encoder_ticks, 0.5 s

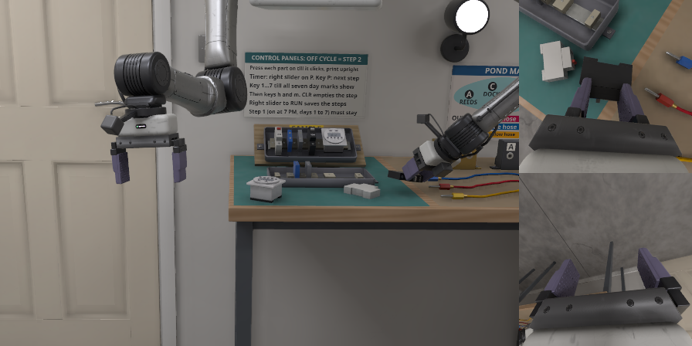R joints 18 -8 9 89 -5 -101 170, 515 -218 140, 8 9 -99, 5 -100 -9, 94. L joints 23 65 -115 111 89 -21 57, -23 264 53, -48 -56 -67, -64 75 -17, 44. Torso joints 761. Base. Camera 1403 165 377, -95 -20 -24, -21 98 2
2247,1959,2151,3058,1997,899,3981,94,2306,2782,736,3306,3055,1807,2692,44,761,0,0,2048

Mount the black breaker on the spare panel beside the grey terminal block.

2248,1959,2151,3058,1997,899,3981,94,2097,2788,909,3448,2433,1803,2846,34,761,0,0,2048
